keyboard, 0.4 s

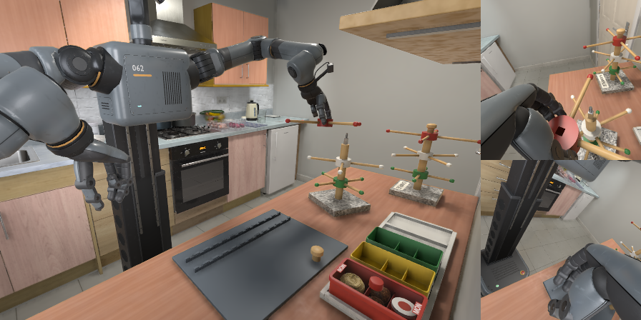R -264 216 437, 0 100 0, 29 0 96, 22, tips 17 28 123, 25 67 125, 6 66 125, -13 40 66. L 315 126 902, 28 92 -26, -46 -11 -88, 47, tips 16 -13 123, 26 -77 124, 6 -77 125, -14 -43 56. Base. Camera 474, 0 30 95, 100 0 0

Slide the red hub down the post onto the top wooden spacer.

R> x1 L> d37 f13 w24 i6 l2 x15 thumb 1 -1 1
